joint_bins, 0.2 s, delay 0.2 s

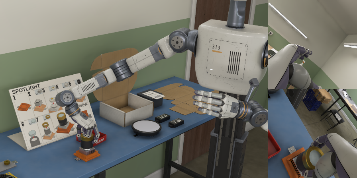R joints 0 56 1 63 88 -100 -129, 328 -549 84, 1 0 -100, -25 97 0, 51, tips 15 12 125, 24 77 126, 6 77 125, -10 43 56, -22 42 51. L joints 30 27 -27 110 53 -13 64, 597 41 523, 22 -97 10, -89 -24 -39, 96, tips 15 12 123, 21 -106 124, 4 -106 125, -13 -107 122, -28 -104 102. Torso joints 893. Base. Camera 1896 445 1043, -84 -41 -35, -45 89 4

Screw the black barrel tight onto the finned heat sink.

129 128 127 127 128 128 127 95 128 128 128 128 128 128 128 128 128 128 128 128 128 128 128 128 127 128 128 127 127 128 255 128 128 128 128 128 128 128 128 128 128 128 128 128 128 128 128 128 128 128
